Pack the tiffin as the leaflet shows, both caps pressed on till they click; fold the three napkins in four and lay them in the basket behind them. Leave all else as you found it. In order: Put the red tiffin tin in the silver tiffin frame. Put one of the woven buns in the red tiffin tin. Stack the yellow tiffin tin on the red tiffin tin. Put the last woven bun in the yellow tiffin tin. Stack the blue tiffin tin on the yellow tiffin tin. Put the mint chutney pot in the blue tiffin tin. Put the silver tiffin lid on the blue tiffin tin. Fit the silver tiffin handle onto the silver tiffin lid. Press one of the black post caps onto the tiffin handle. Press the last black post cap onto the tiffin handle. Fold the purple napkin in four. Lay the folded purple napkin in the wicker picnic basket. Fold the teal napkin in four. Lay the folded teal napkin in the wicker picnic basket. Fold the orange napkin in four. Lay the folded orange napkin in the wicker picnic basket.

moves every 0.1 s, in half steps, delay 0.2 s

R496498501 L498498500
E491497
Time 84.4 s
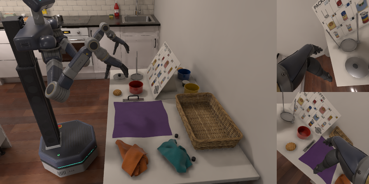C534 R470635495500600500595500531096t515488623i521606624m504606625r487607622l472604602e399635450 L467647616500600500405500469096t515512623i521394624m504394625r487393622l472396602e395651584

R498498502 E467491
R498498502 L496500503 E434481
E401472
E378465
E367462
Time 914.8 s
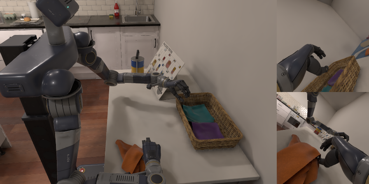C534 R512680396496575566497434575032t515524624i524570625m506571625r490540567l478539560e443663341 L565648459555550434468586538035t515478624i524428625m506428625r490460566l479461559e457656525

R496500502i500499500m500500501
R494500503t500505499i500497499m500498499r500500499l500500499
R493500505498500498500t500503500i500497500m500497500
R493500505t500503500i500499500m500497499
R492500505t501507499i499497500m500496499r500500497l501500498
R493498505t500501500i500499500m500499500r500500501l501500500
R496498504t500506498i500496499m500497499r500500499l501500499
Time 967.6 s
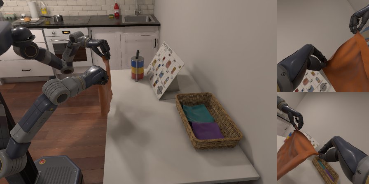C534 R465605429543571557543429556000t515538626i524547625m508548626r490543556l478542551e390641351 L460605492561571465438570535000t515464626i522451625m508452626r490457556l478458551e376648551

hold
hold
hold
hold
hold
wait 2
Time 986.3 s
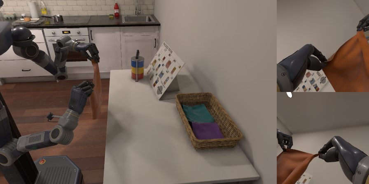C534 R450610426548500588500400500000t514537626i523547624m508547625r490543556l478542551e361671386 L445609491564570470436571530000t515464626i522451625m508452626r490457556l478458551e365657545

hold
hold
hold
hold
hold
hold
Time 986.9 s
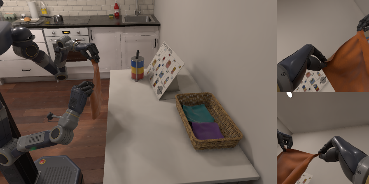C534 R450610426548500588500400500000t514537626i523547624m508547625r490543556l478542551e361671386 L445609491564570470436571530000t515464626i522451625m508452626r490457556l478458551e365657545

hold
hold
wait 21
R498502500502500500500 L498492498500502500500
R498504500 L498484498502504500500
R496508502502498498500 L500474498502506502500e525464532
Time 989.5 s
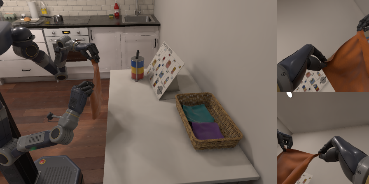C534 R450610426548500588500400500000t514537626i523547624m508547625r490543556l478542551e361671386 L445609491564570470436571530000t515464626i522451625m508452626r490457556l478458551e365657545

R496514502 L500464498502508504500
R498518504502500498500 L498454496504510504500
R498518504504500498500 L499446492504512504500
R498516506504500498500 L501442488503512506500
R497516508504500496500 L501444486503512506500
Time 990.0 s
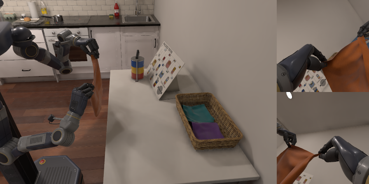C534 R450613427547498588499400498000t514537626i523547624m508547625r490543556l478542551e360672388 L445602490560573467436569535000t515464626i522451625m508452626r490457556l478458551e373647553

R497514510504500496500 L499444484504510504500
R497514510504500496500 L499446482502510504500
R495510512 L500452480502510504500
R495508510502500498500 L500460480504508504500
R497506508502500498500 L499472486
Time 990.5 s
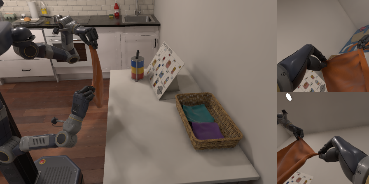C534 R450617429547493588497400494000t514537626i523547624m508547625r490543556l478542551e358672390 L445587487553577464437564544000t515464626i522451625m508452626r490457556l478458551e386628558

L499482492500502502500
R498500502 L498492496500502500500
hold
hold
hold
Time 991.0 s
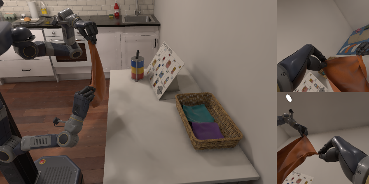C534 R450619431547492588495400493000t514537626i523547624m508547625r490543556l478542551e358673391 L445580483549579463437562548000t515464626i522451625m508452626r490457556l478458551e391620558

hold
hold
hold
hold
hold
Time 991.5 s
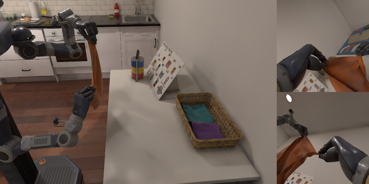C534 R450619431547492588496400493000t514537626i523547624m508547625r490543556l478542551e358673391 L446580483549579463438562548000t515464626i522451625m508452626r490457556l478458551e391620558

hold
hold
hold
hold
hold
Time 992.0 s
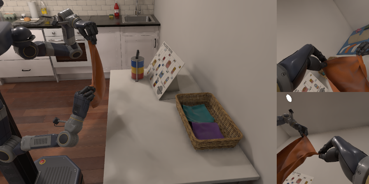C534 R450619431547492588496400493000t514537626i523547624m508547625r490543556l478542551e358673391 L446580483549579463438562548000t515464626i522451625m508452626r490457556l478458551e391620558

hold
hold
hold
hold
hold
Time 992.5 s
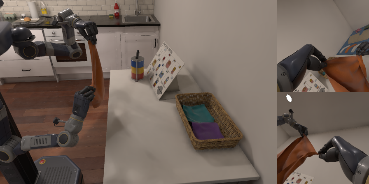C534 R450619431547492588496400493000t514537626i523547624m508547625r490543556l478542551e358673391 L446580483549579463438562548000t515464626i522451625m508452626r490457556l478458551e391620558

hold
hold
hold
hold
hold
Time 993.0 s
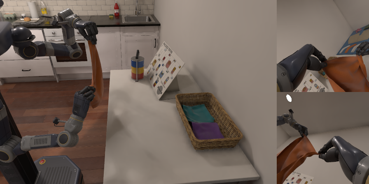C534 R450619431547492588496400493000t514537626i523547624m508547625r490543556l478542551e358673391 L446580483549579463438562548000t515464626i522451625m508452626r490457556l478458551e391620558

hold
hold
hold
hold
hold
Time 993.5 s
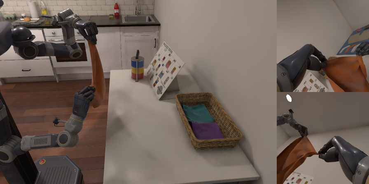C534 R450619431547492588496400493000t514537626i523547624m508547625r490543556l478542551e358673391 L446580483549579463438562548000t515464626i522451625m508452626r490457556l478458551e391620558

hold
hold
hold
hold
hold
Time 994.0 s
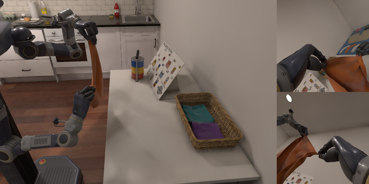C534 R450619431547492588496400493000t514537626i523547624m508547625r490543556l478542551e358673391 L446580483549579463438562548000t515464626i522451625m508452626r490457556l478458551e391620558

hold
hold
hold
hold
hold
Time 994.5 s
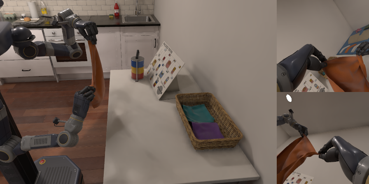C534 R450619431547492588496400493000t514537626i523547624m508547625r490543556l478542551e358673391 L446580483549579463438562548000t515464626i522451625m508452626r490457556l478458551e391620558

hold
hold
hold
hold
hold
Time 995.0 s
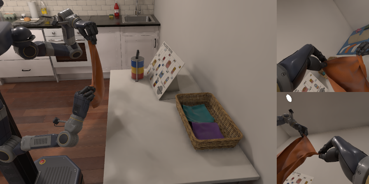C534 R450619431547492588496400493000t514537626i523547624m508547625r490543556l478542551e358673391 L446580483549579463438562548000t515464626i522451625m508452626r490457556l478458551e391620558

hold
R496502502
R496506506498504502500
R495512512494508505500
R493518515489510507500 L496498500
R490522521487512509500 Le496496506
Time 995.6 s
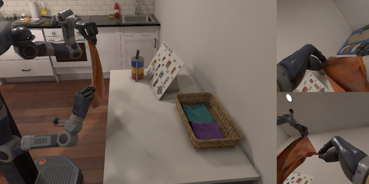C534 R450619432548493587496400494000t514537626i523547624m508547625r490543556l478542551e357673392 L446580483549579463438562548000t515464626i522451625m508452626r490457556l478458551e391620558

R492526525485514511500
R492526527483512511500
R492524527483510511500
R492524529485510511500
R490522527485510511500t503526490
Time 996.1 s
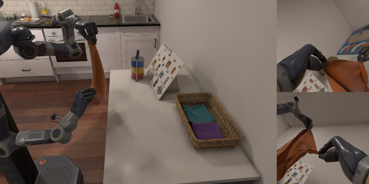C534 R449626437557506582504400505000t514537626i523547625m508547625r490543556l478542551e349673399 L445580483549579463438562548000t515464626i522451625m508452626r490457556l478458551e391620559

R491516517489508509500t502520492i498496498m498495496r500499502l500499501
R494508505494506505500t501511497i499501500m499500499r500498506l501499503
R496504502494504503500t501497499i501512502m499511500l501497506
R494504500496504504500t501503499i501506501m499506501l501498507
R494504500496504504500t501495498i501515499m499513500r500500502
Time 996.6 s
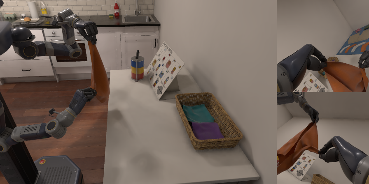C534 R447632444562522575515402516000t514537626i523548625m507549625r490541558l478541552e342672404 L445580483549579463438562548000t515464626i522451625m508452626r490457556l478458551e391620559

R492504501496504504500t500499499i501507499m499502500r500500502
R492502501496502504500t500491500i500514500m500508500r500500502
R492502501496504504500t500496500i500504500m500502500r500500502l500500501
R492504499496506504500t500491500i500507500m500509500r500500502
R490506499496508506500t500497500i500501499m500503500r500500502e484494523
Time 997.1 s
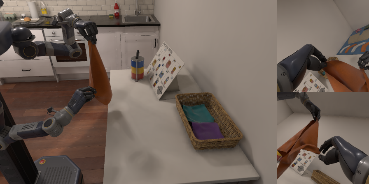C534 R446633444564527572519404520009t515535624i524559625m506560625r490541563l479539559e340672406 L445580483549579463438562548000t515464626i522451625m508452626r490457556l478458551e391620559

R484506499493512507500t500492500i500507500m500508500e471488534
R478508496491516509500t500497500i500503500m500503500
R476508496491516509500t500493500i500507500m500507500
R478508496493516509500t500495500
R486504497496510506500e471488508
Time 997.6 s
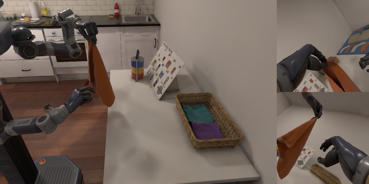C534 R443636444569536563527407524030t515525624i524569626m506570625r490541566l479539560e332669414 L445580483549579463438562548000t515464626i522451625m508452626r490457556l478458551e391619559

Re490502481
Re498508470
Re499506470
Re498506472
R492502499498506502500t500497500i500503500m500503500e486500481
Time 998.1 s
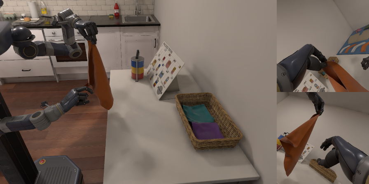C534 R440637443572541556533409525039t515520624i524574625m506574625r490541566l479539560e326667414 L445580484549579463438562548000t515464626i522451625m508452626r490457556l478458551e391620559

R484506499496514506500t500499500i500501500m500501500e466488495
R478508498493516509500t500495500i500504500m500504500
R480506496493514509500t500499500i500501500m500500499
R484504497496512506500t500496500i500504500m500504500
R490502497498508504500
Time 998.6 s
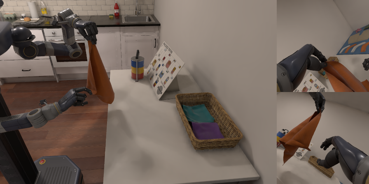C534 R438638443574546549539411525043t515518624i524576625m506576626r490541566l479539560e320665411 L445580483549579463438562548000t515464626i522451625m508452626r490457556l478458551e391620559

R494502498498504502500
hold
hold
hold
hold
